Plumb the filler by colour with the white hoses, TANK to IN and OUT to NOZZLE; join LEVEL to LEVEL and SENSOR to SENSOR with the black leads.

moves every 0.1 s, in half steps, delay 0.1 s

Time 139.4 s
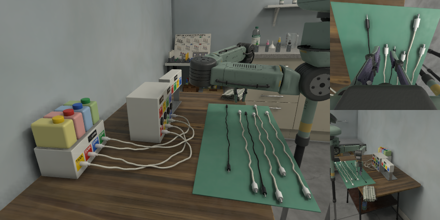C522 R593596525502599510598500478026e531542453

hold
R498500500500500500500
hold
R496508494
R491534480
R487554468500502500500
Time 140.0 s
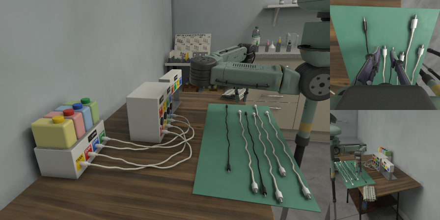C522 R593597525502599510598500478026e531543453

R487560468
R489554474
R494542486
R498528494
R500514498
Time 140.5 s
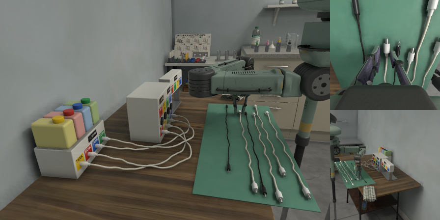C522 R590611518502599510597500477026e529551445

hold
hold
R500500502500500500474
hold
hold
hold
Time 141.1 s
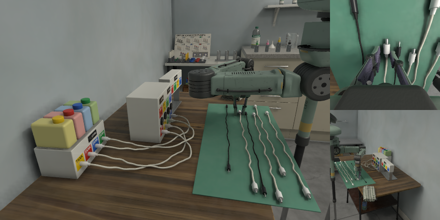C522 R590612518502599510597500477022e529552445

hold
hold
hold
hold
R500490500e498490498
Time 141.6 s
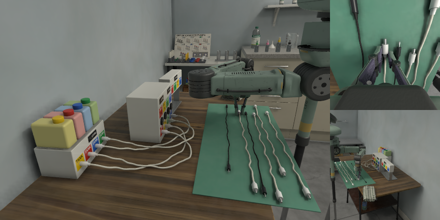C522 R590612518502599510597500477015e529552445

R500462500e498474500
R496434502500498500500
R490414508500494500500
R479414517500486500500
R465432533500476500500e502458504
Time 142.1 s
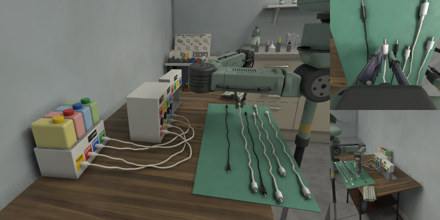C522 R589597519502599511598500480015e529543445

R451456542498468500500
R444472548498464500500
R446482546500464500500
R446482548502464500500
R444482546502464500500
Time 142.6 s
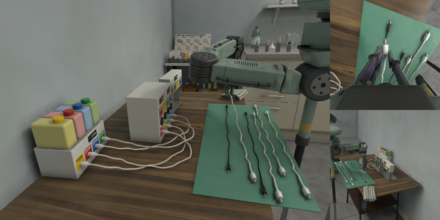C522 R577587530500600510600500507015e530538447

R444482546500464502500
R446482546500464502500e509478522
R444482548500464502500
R446482548502464500500
R446482546502464500500
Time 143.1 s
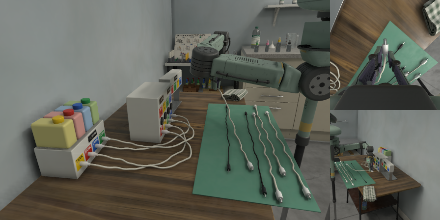C522 R562582542496600509592500540015e532534453

R446482546500464502500
R446482546500464502500
R451484542500464502500e517486531
R455488536502464502500e517484531
R463492531502464502500e515490527
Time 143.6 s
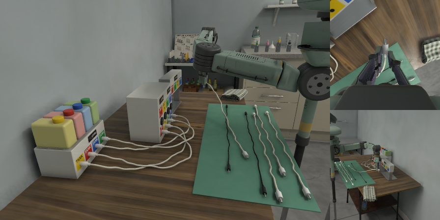C522 R547577555493600507573500568015e536531462

R469498523500464500500e513494522
R477504515500466500500
R484508507500466500500
R484510505500466500500
R476512507500470502500
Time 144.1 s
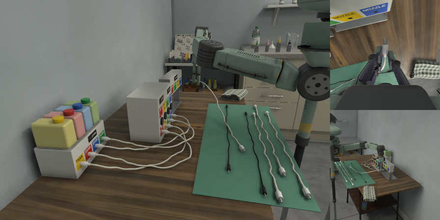C522 R540577560491600505547500589014e539530468

R468512511500478502500
R462510513500490500500
R466508511
R482504505
R496500502502500502500
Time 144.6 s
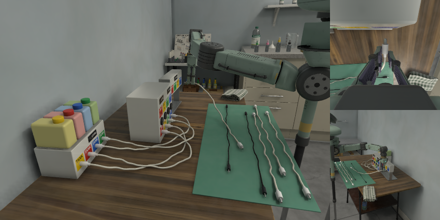C522 R531580563491600503531500595014e541532472

hold
hold
R486498506500498498500
R472498509500496498500
R476500509
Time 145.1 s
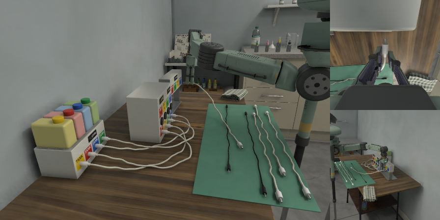C522 R529580564491599503530500595014e541533473

R480500507e508492512
R466500511
R445504518
R466504513
R488504504
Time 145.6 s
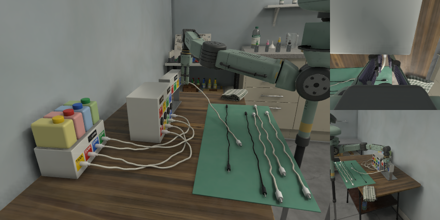C522 R523579566493600502530500595015e544532477

R496504498
R496502498
R496502498
hold
hold
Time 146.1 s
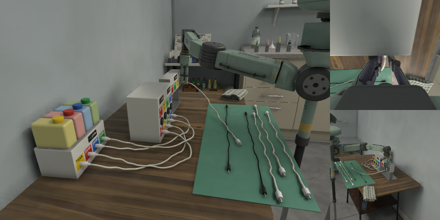C522 R523580566491600503530499595014e543532476

R500500500500500500500
hold
hold
hold
R500500500500500500511
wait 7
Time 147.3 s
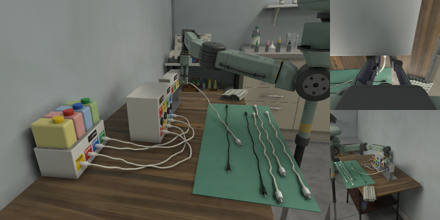C522 R523580566491600503530499595026e544532476

R504490498500498502500
R512466492
R520454491498490502500
R524466491498476500500
R524486493500468500500
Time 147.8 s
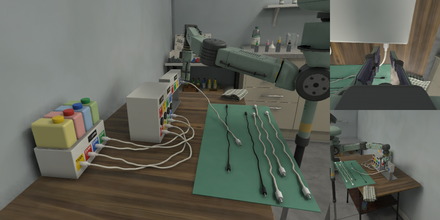C522 R526573565490599502524500597026e544529475

R520496491500464500500
R518498489500462500500e498490494
R517500483500462500500
R513502468498464500500
R508504448498464498500
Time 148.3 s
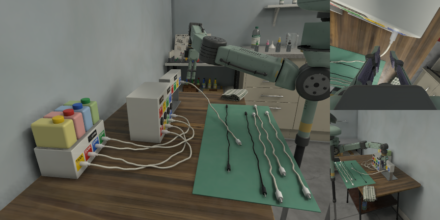C522 R531572561489599499490500600026e543527473

R503504428500464498500
R495504410500466500500e461494415
R490504398500468500500e463488405
R488504392498470498500e467494399
R488504392498472498500e473498401
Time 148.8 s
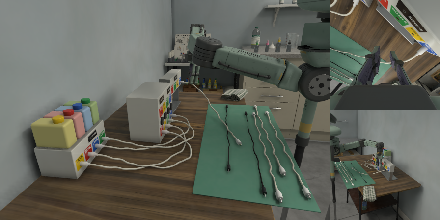C522 R531573539490599496460499591026e534526454

R488506392498470498500e479500399
R488504394500470498500e487498400
R488506392498470498500
R488506394498472500500
R488504394498472500500
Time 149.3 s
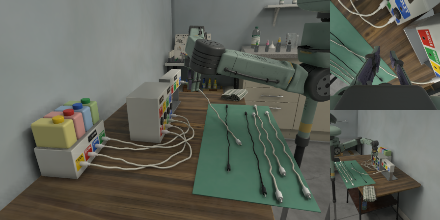C522 R527575507492599494434499575026e529526421

R488504394498470498500e512500398
R488506394498470498500e528470399
R488506394498470500500e538462395
R490504394500472500500e539482401
R490504394500472498500e539500403
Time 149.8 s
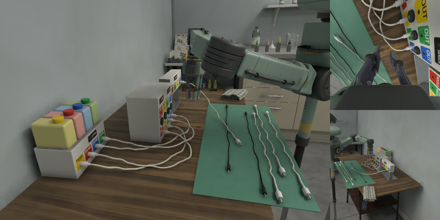C522 R525576481493599492417499556026e535522399

R488506394498470498500e543504409
R488506394498470500500
R488506394498470500500
R488506394500470500500
R488506394500470500500e565506422
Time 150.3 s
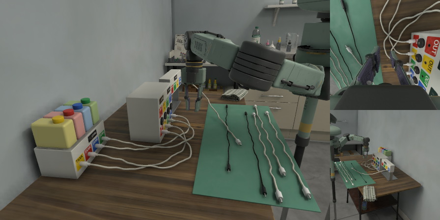C522 R521578449497599491404500529026e551525369

R490506396498472500500
R490510394498472498500
R490518398498474498500
R489532402498476500500
R489546406498480500500e560524454
